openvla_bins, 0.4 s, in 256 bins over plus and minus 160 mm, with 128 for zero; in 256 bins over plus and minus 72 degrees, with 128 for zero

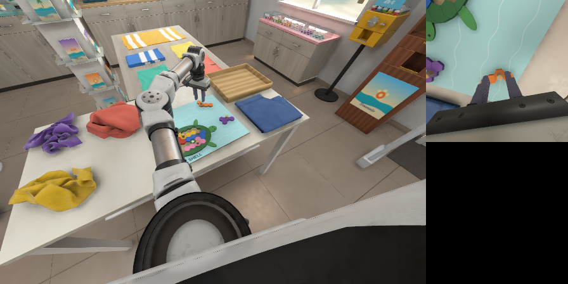R -74 -246 799, 0 60 80, -91 -33 25, 34. Camera 576, 0 -59 -81

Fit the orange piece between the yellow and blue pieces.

132 125 138 128 126 124 79
